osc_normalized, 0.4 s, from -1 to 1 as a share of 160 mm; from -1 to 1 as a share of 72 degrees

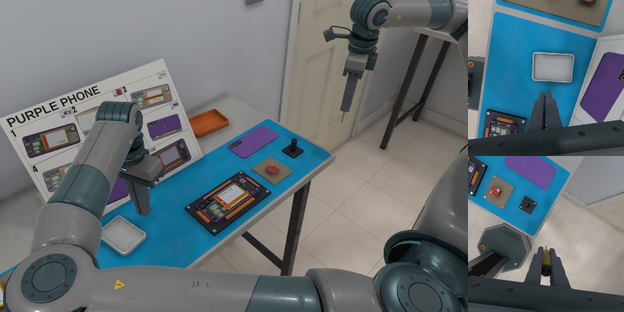R 460 -287 999, 0 0 -100, 36 -93 0, 14. L 624 303 897, -1 -1 -100, 93 37 -1, 3. Base. Camera 83 537 1545, 53 -53 -66, -70 -71 0

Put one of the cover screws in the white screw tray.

[0.000, 0.002, 0.000, 0.000, 0.000, 0.000, 1.00, 0.119, 0.276, -0.081, -0.001, 0.000, -0.097, 0.91, 0.000, 0.000, 0.000]
